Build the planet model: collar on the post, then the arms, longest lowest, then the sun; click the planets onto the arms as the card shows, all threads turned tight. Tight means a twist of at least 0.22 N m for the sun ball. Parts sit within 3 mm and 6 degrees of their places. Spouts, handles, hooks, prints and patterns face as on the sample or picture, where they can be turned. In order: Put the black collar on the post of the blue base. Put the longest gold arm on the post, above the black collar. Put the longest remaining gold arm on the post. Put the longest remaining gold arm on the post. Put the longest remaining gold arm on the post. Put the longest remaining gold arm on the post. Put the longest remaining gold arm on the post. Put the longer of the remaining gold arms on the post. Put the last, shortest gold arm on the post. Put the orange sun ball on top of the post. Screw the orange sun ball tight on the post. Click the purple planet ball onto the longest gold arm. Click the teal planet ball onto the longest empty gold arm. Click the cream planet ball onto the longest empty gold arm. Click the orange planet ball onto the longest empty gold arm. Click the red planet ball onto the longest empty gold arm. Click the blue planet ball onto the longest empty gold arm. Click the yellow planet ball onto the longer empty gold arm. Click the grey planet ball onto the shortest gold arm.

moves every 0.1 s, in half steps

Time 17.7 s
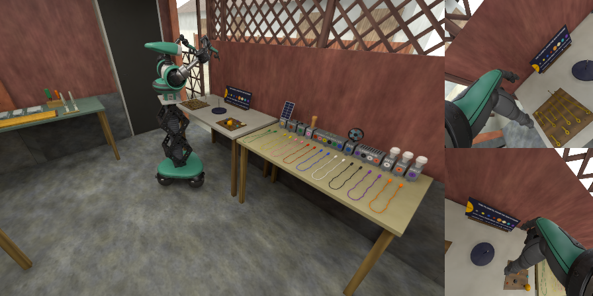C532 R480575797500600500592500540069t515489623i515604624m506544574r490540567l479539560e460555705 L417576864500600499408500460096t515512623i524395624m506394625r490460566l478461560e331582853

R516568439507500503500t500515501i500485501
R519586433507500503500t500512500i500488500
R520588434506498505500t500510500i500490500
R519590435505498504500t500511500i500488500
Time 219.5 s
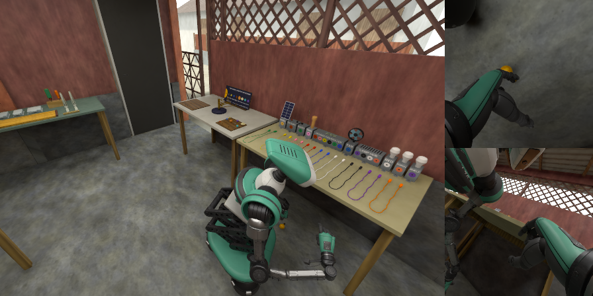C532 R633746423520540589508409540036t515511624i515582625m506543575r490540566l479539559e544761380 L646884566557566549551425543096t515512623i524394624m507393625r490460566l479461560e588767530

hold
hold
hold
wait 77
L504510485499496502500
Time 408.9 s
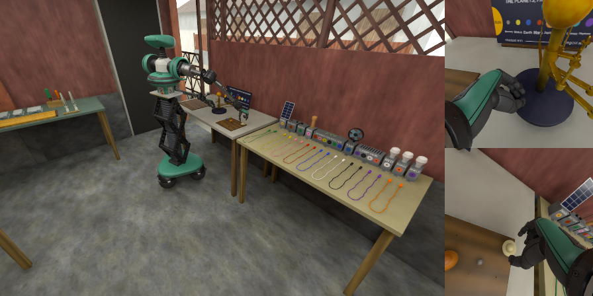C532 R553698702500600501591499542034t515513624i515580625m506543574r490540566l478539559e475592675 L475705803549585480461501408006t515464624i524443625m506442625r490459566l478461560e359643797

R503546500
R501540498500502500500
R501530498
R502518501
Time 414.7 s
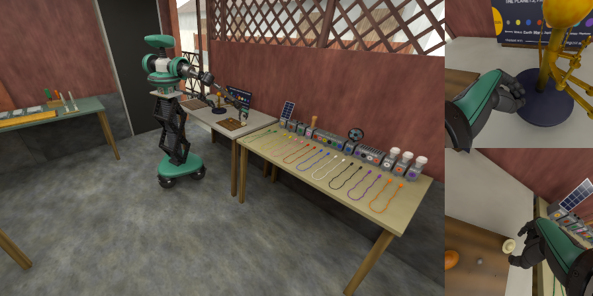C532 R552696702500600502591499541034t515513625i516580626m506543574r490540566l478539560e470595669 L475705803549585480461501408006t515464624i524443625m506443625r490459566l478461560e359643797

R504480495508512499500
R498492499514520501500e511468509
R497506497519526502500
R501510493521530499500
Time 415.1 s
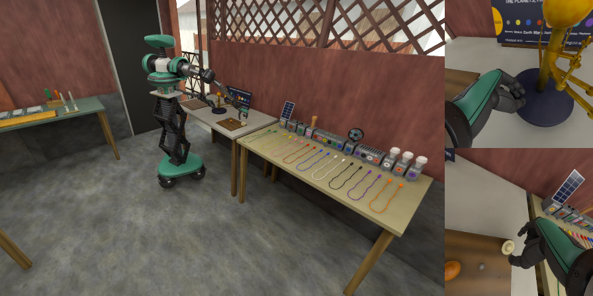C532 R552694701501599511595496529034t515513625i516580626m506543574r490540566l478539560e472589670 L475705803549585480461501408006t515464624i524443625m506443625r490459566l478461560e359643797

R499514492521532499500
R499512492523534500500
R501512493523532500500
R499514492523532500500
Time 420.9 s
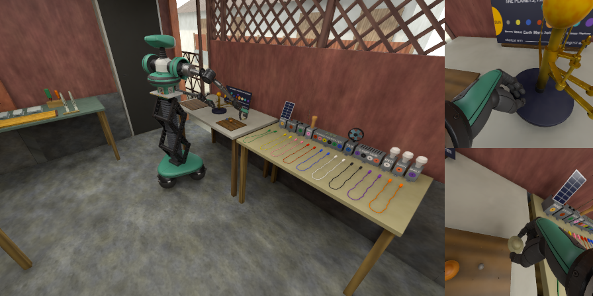C532 R552695701501600509595496531024t515520624i515574625m506545566r490541559l478540553e473589671 L475705803549585480461501408006t515464624i524443625m506442625r490459566l478461560e359643797

R503492503482478500500
R503494503489486501500
Lm499488506
hold
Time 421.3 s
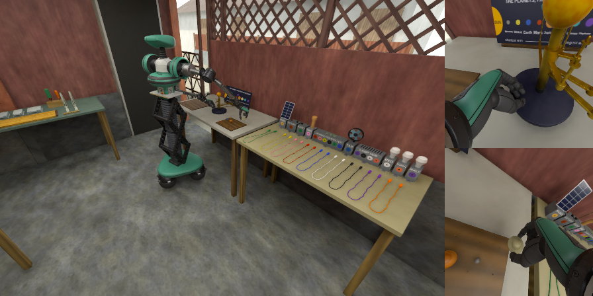C532 R553693701500600500591500541024t515520624i515574625m506545566r490541559l478540553e473588671 L475705803549585480461501408006t515464624i524443625m506442625r490459566l478461560e359643797

hold
R503502503 Lm500488506
hold
Rt499505499i501495500
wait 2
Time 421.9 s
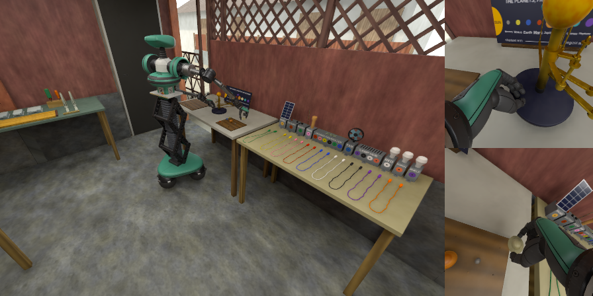C532 R553693701500600500591500541024t514521624i515574625m506545566r490541559l478540553e473588671 L475705803549585480461501408006t515464624i524443625m506442625r490459566l478461560e359643797

Re500500497
Re498502496
Re485518480
Re482530478
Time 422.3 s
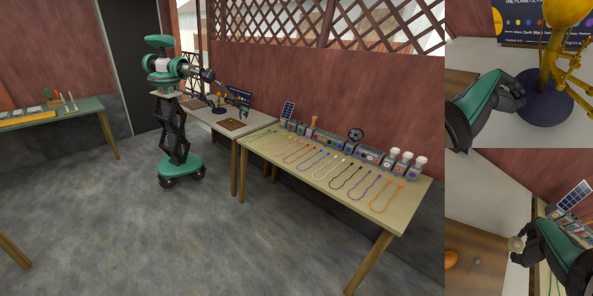C532 R553693702500600501591500541024t514521624i515574626m506545566r490541559l478540553e473589671 L475705803549585480461501408006t515464624i524443625m506443625r490459566l478461560e359643797

Re475530474
Re476532478
R506498505501500498500e477538481
Re470544480
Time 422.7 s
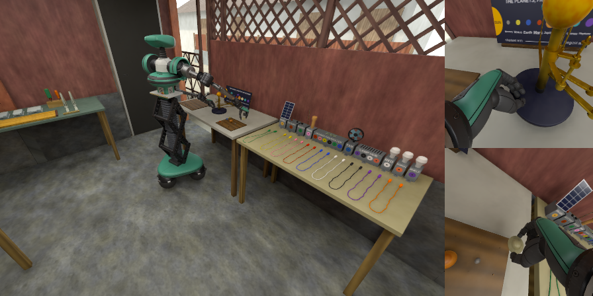C532 R552693701500600500591500541024t514521624i515574626m506545566r490541559l478540553e468596666 L475705803549585480461501408006t515464624i524443625m506443625r490459566l478461560e359643797

R505500504e471548484
R502490510e474534487
R500476523t502505499e486508489
R495466547e499486494
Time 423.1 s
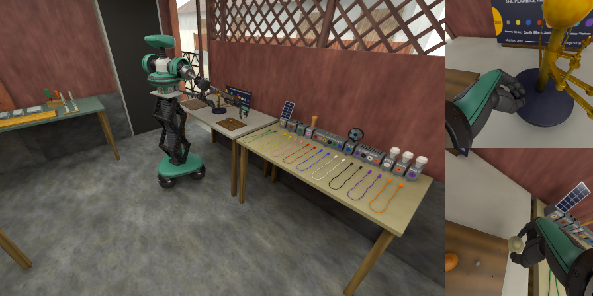C532 R552692702500600501591500541024t514521624i515574626m506545566r490541559l478540553e463603663 L475705803549585480461501408006t515464624i524443625m506442625r490459566l478461560e359643797

R489472576 Lm501488506
R489476596
R486478602500500500500
R485476604
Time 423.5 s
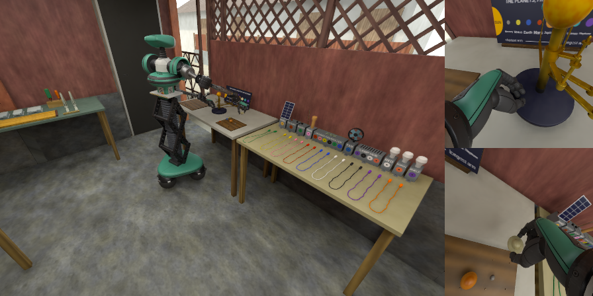C532 R549685720500600501591500541024t515521624i515574626m506545566r490541559l478540553e466600665 L475705803549585480462501408006t515464624i524443625m507443625r490459566l478461560e359643797

R485476604 Lm500487506
R485476604
R485478604
R485478604501500498500 Lm499487506
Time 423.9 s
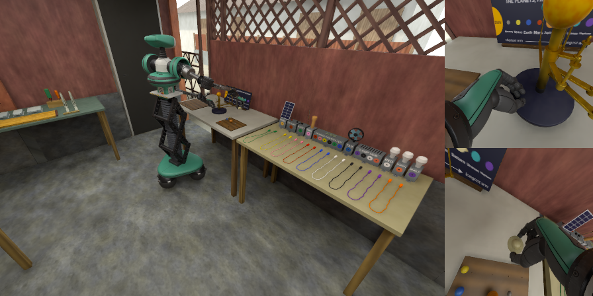C532 R546680739500600500591500541024t515521624i515574626m506545566r490541559l478540553e469604671 L475705803549585480462501408006t515464624i524443625m507443625r490459566l478461560e359643797

R487476605501500498500
R487474605
R485476607
R487476605 Lm500487505
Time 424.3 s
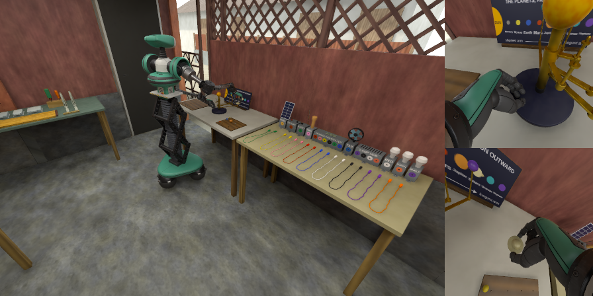C532 R541675763500600501591499541024t515521624i515574626m506545566r490541559l478540553e471615683 L475705803549585480462501408006t515464624i524443625m506443626r490459566l478461560e359643797

R487476605t499505500
R485476604501500498500
R485478604
R485478604
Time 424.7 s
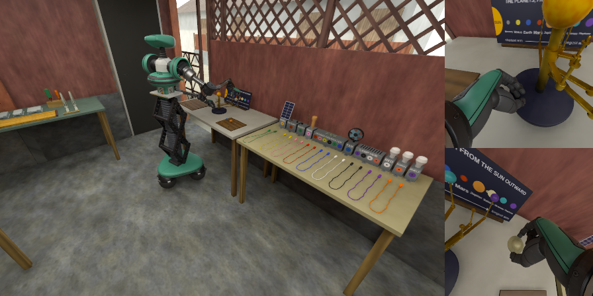C532 R538670781501600501591499541024t514520624i515574626m506545566r490541559l478540553e472623699 L475705803549585480461501408006t515464624i524443625m506442625r490459566l478461560e359643797

R486476602
R486478597
R488480588
R490486572
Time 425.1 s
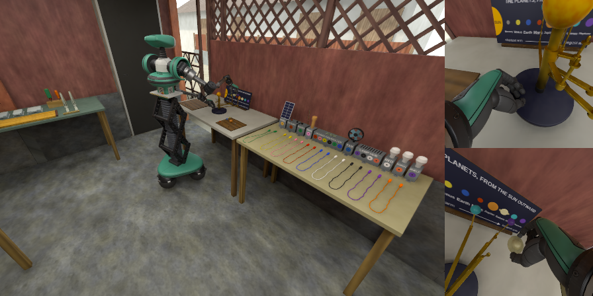C532 R534664804501600501591499541024t514520625i515574626m506545566r490541559l478540553e472624717 L475705803549585480461501408006t515464624i524443625m506442625r490459566l478461560e359643797

R494490555
R498496532 Lm500487506
R500500513
R503502503
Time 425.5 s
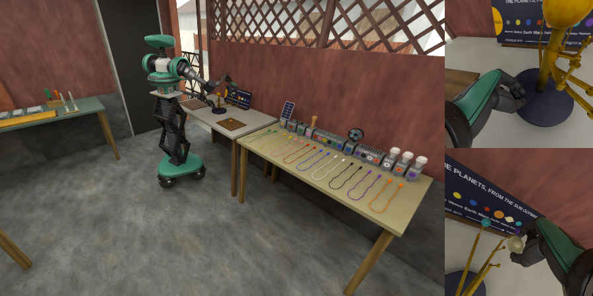C532 R533662811501600501591499542024t514520625i515574626m506545566r490541559l478540553e471623724 L475705803549585480461501408006t515464624i524443625m506442625r490459566l478461560e359643797

hold
Rt501505499
hold
hold
hold
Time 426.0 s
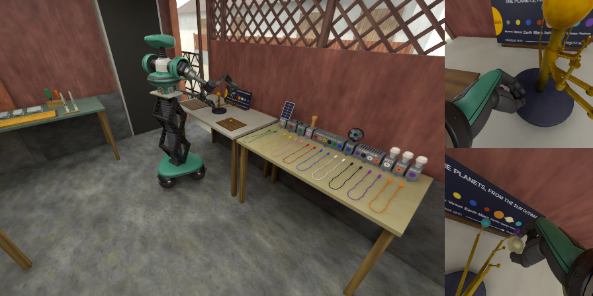C532 R533662811501600501591499542024t515521624i515574626m506545566r490541559l478540553e471623724 L475705803549585480461501408006t515464624i524443625m506442625r490459566l478461560e359643797

hold
R503504500
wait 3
R502504504
R501506506500500503500
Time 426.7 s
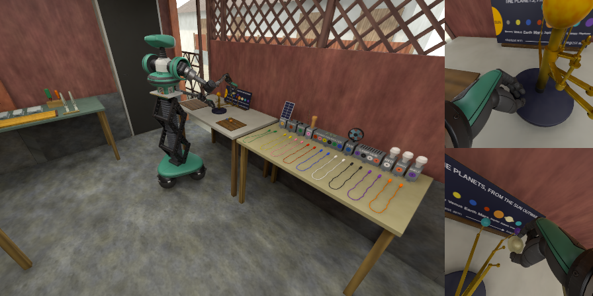C532 R533662811501600501591499542024t515521624i515574626m506545566r490541559l478540553e471624724 L475705803549585480461501408006t515464624i524443625m506442625r490459566l478461560e359643797

R497508507
R497508507500498503500
R495510506 Lm500488506
R497508507502498501500
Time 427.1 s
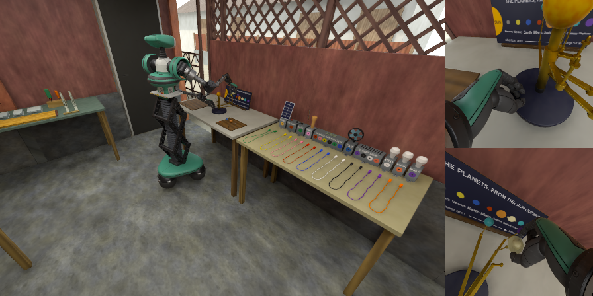C532 R531664812499600501591500542024t515521624i515574626m506545566r490541559l478540553e471624725 L475705803549585480461501408006t515464624i524443625m506442625r490459566l478461560e359643797

R497510507
R498510506500500503500
R499512504500500503500
R502512504
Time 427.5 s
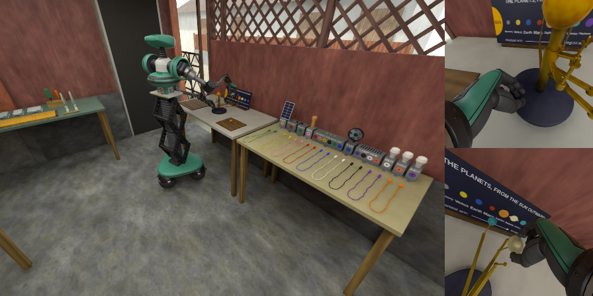C532 R530665813498600502590501543024t515521624i515574626m506545566r490541559l478540553e470625725 L475705803549585480461501408006t515464624i524443625m506443625r490459566l478461560e359643797

R503514503
R503512503
R502512501
R502514501
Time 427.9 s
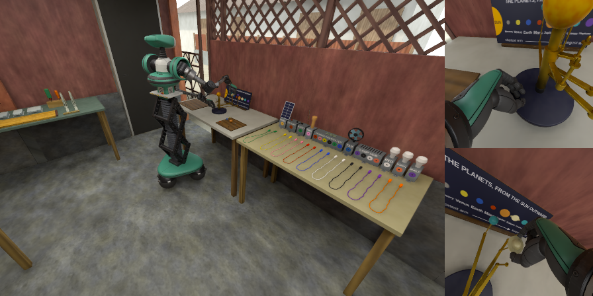C532 R530667813498600502590501543024t515521624i515574626m506545566r490541559l478540553e470625725 L475705803549585480461501408006t515464624i524443625m506443625r490459566l478461560e359643797

R504512501
hold
hold
Rt501505499
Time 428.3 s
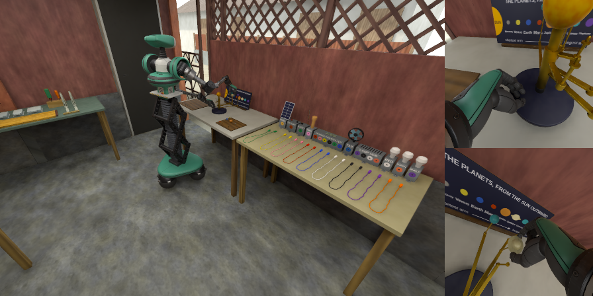C532 R530669813498600502590501543024t515520624i515574626m506545566r490541559l478540553e470625725 L475705803549585480461501408006t515464624i524443625m506442625r490459566l478461560e359643797

Rt501503500i500498500 Lm500487506
R503500503t500499500i500501500
R503498503
R503494503t499498500i500502500
